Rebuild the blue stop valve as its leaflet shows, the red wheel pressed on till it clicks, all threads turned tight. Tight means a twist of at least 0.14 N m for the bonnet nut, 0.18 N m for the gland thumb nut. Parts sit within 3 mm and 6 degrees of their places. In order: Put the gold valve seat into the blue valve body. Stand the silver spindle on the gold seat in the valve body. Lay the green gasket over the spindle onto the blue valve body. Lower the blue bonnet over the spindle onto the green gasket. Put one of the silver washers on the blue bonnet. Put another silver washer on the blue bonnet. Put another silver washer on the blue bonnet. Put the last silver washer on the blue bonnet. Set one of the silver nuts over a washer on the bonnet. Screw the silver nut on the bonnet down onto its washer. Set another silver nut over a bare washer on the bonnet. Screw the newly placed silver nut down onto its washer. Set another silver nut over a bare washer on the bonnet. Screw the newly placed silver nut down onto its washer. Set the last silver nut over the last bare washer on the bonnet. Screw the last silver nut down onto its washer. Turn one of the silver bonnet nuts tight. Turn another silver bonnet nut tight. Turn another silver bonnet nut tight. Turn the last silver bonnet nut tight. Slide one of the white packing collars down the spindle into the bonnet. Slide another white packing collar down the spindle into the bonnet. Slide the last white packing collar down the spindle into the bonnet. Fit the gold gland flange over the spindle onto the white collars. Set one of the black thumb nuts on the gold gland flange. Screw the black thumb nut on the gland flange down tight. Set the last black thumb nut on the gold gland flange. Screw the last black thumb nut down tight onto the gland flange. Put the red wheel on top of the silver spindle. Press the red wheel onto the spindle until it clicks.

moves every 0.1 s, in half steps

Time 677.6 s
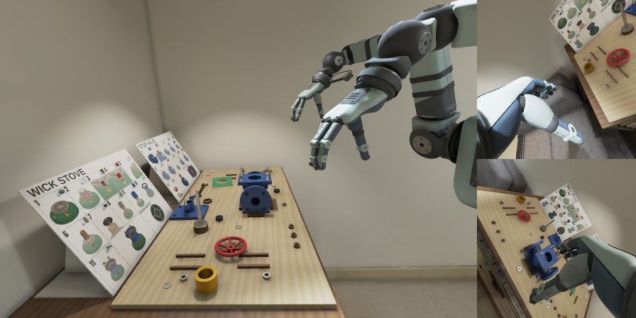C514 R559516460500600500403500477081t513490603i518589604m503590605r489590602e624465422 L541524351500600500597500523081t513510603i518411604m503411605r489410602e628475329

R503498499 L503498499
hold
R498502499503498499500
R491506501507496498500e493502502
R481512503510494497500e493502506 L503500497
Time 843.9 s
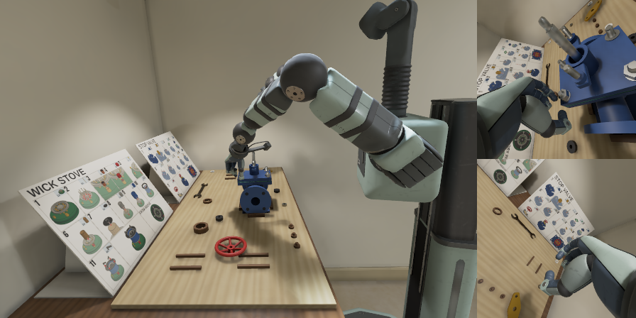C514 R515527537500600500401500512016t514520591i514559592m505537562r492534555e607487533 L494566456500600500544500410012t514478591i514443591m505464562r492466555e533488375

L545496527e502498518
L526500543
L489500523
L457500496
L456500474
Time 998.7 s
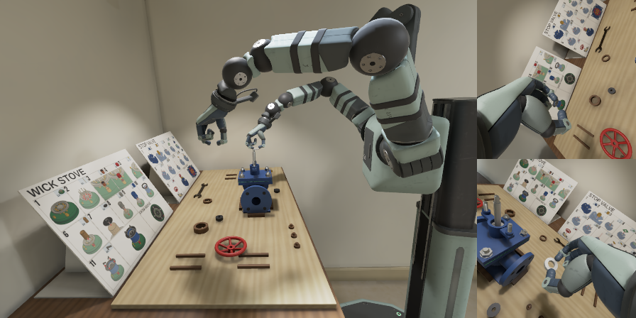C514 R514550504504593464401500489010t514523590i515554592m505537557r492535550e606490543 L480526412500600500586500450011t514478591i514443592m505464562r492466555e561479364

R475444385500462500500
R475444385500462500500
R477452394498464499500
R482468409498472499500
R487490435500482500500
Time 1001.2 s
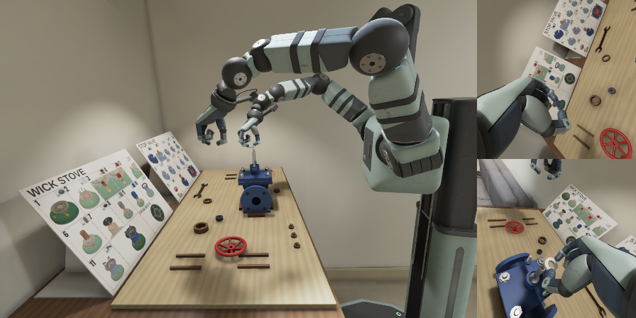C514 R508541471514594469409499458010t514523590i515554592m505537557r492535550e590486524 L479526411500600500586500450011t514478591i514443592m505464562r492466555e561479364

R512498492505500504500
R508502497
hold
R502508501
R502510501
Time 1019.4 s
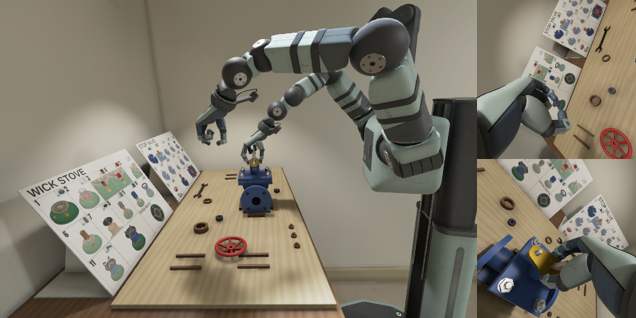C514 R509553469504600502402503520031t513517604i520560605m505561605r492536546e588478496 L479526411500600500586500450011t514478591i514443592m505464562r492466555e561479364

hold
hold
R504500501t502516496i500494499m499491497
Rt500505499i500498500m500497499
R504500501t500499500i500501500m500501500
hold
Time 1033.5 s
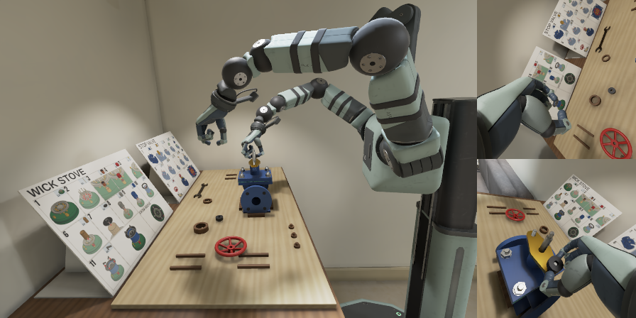C514 R510554478514594469409500458019t514517590i514559592m505538553r492536547e590491531 L480526411500600500586500450011t514478591i514443592m505464562r492466555e561479364

Rm500500505r500499504
Rt500501500m500500505r500498505
Rm500500505r500499505
R509498495m500500505r500499504
R516498483m500499504r500500503
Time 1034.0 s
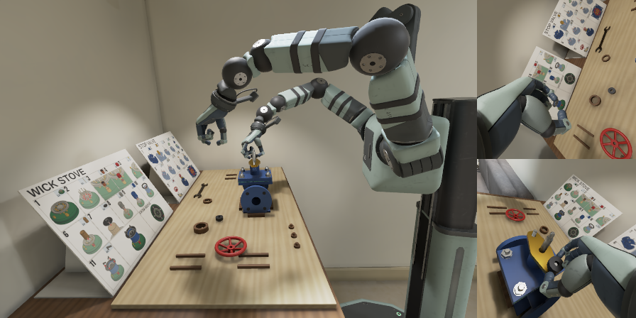C514 R511554478514594469409500458020t514517590i514562592m505537559r492534554e590491531 L480526411500600500586500450011t514478591i514443592m505464562r492466555e561479364

R520498482i500499499
R524500494m500500502
R512502518499500497500
R490502546m500500501
R473502547
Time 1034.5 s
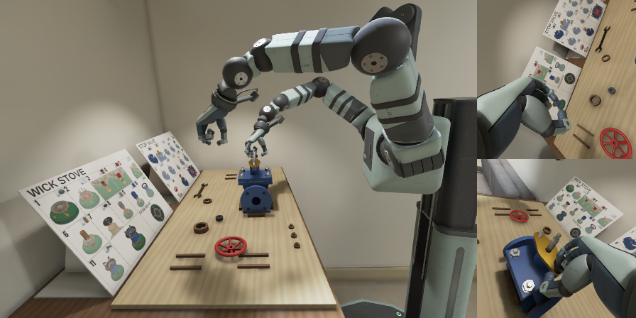C514 R513553479515594469410500457021t514517590i514565592m505537563r492534555e592490532 L480526411500600500586500450011t514478591i514443592m505464562r492466555e561479364

R464504526
R480500486
R508498452e488502487
R532496452
R540496481
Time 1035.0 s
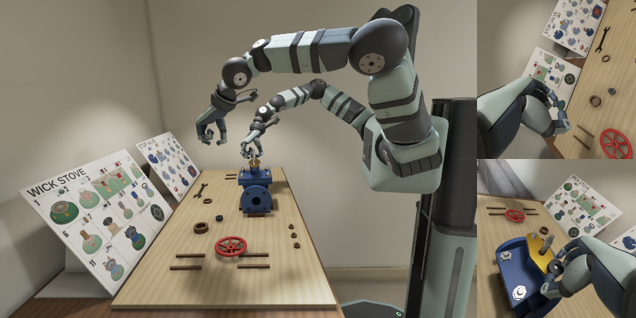C514 R511554476515594469409500458019t513517591i514561591m505537562r492534555e590491530 L480526412500600500586500449011t514478591i514443592m505464562r492466555e561479364

R525502519
R497502551
R474504548500500500500
R464504525
R480500486
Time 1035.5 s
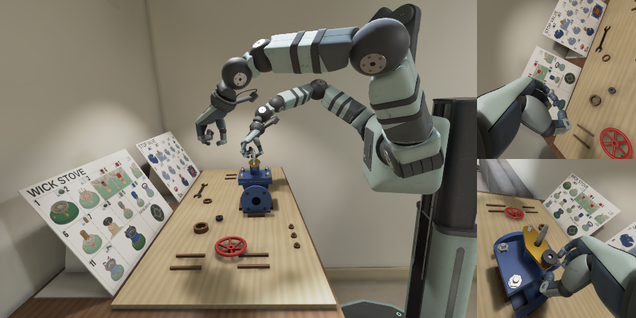C514 R509554482515594469409500458019t514517590i514561591m505537563r492534555e590492532 L479526412500600500586500450011t514478591i514443592m505464562r492466555e561479364

R508498452
R531496454
R540494481
R528500516
R498502549
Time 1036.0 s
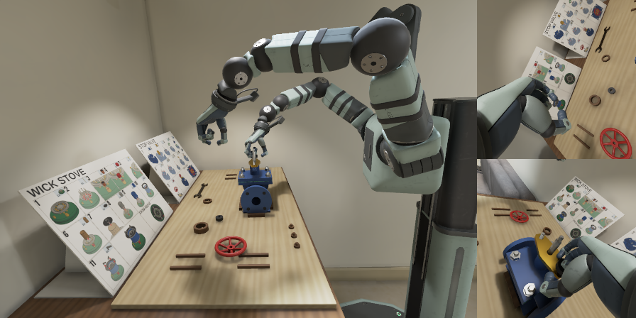C514 R514553477514594469409500458019t513517591i514561591m505537563r492534555e592490532 L480526411500600500586500450011t514478591i514443592m505464562r492466555e562479364

R474504548
R464504526
R480500486
R509496450
R532496452
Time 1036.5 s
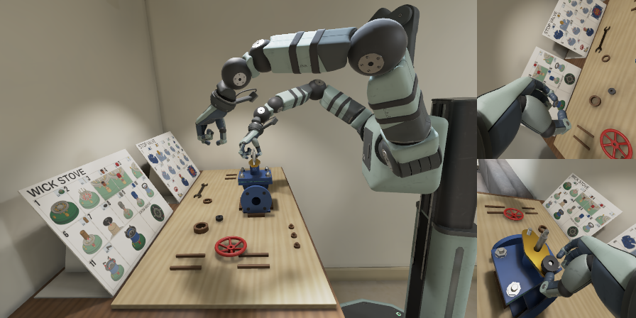C514 R509554478515594469409500458019t512517591i514561591m505537563r492534555e589491530 L479526412500600500586500449011t514478591i514443592m505464562r492466555e561479364

R540496481
R525500519
R497502551
R474504548
R464504525
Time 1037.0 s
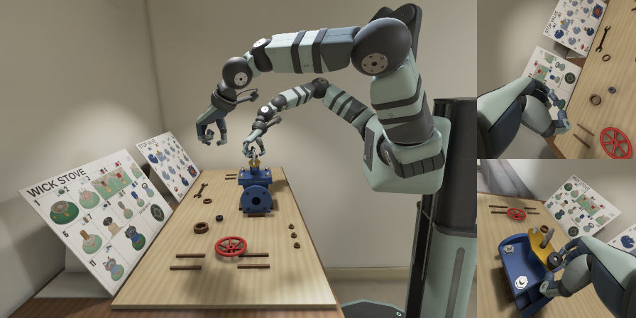C514 R511554481515594469409500458020t514517591i514563592m505537563r492534555e591491532 L480526411500600500586500450011t514478591i514443592m505464562r492466555e561479364

R481498484
R508496452
R531498454e501496498
R540496481
R525500519
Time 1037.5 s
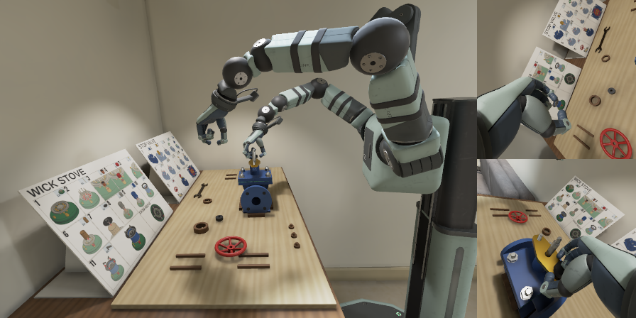C514 R513554475514594469409500458019t513517591i514561591m505537562r492534555e591491531 L480526411500600500586500450011t514478591i514443592m505464562r492466555e562479364

R497502551
R474504548
R464504525
R481498484
R509496450
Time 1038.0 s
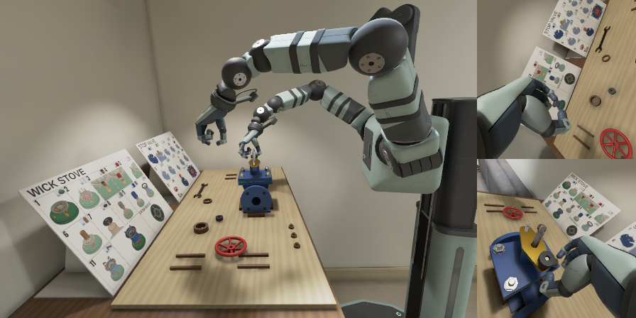C514 R508554481515594469409500458019t514517590i514561591m505537563r492534555e589492531 L479526412500600500586500449011t514478591i514443592m505464562r492466555e561479364

R531496454
R540496481
R525502519
R497502551
R474504548
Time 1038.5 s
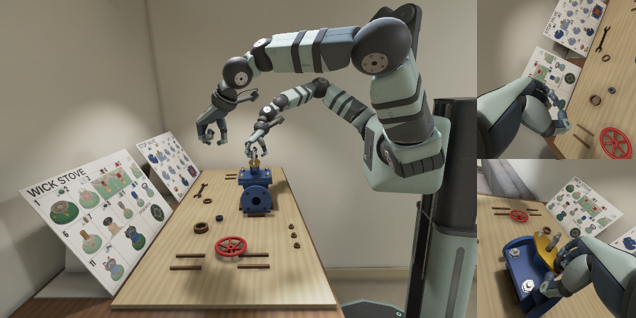C514 R513554479514594469410499457021t514517591i514565592m505537563r492534555e592491533 L480526411500600501586500450011t514478591i514443592m505464562r492466555e561479364

R464504525
R480498486
R509496450
R532498452
R540496481
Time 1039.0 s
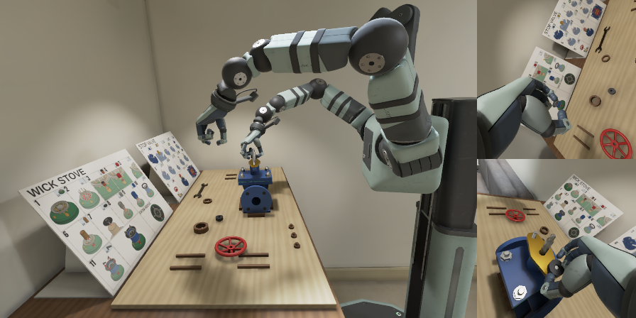C514 R511554476514594469409500458019t513517591i514561591m505537562r492534555e590491530 L480526412500600500586500449011t514478591i514443592m505464562r492466555e561479364

R525500519
R497502551
R480504550
R477504532
R487498499
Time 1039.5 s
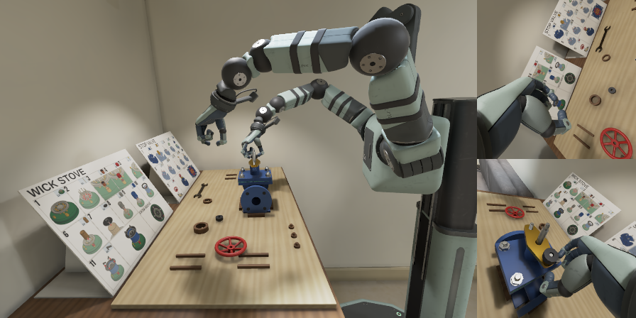C514 R510555483515594469409500458019t514517590i514562591m505537563r492534555e591492533 L479526411500600500586500450011t514478591i514443592m505464562r492466555e561479364

R504496474
R511498472
R506498485
hold
hold
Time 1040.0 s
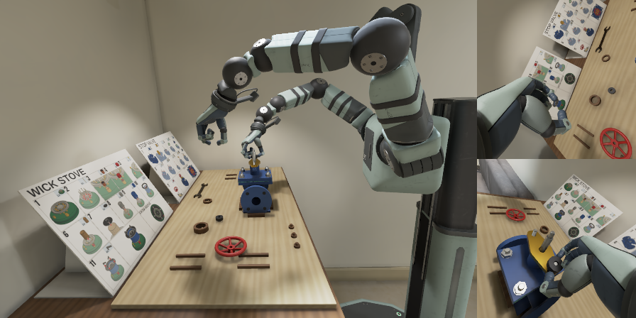C514 R510554478514594469409500458019t514517590i514561591m505536562r492534555e590491531 L480526411500600500586500450011t514478591i514443592m505464562r492466555e561479364

hold
R511500487e497506501
R520500476
R525500486
R522502504
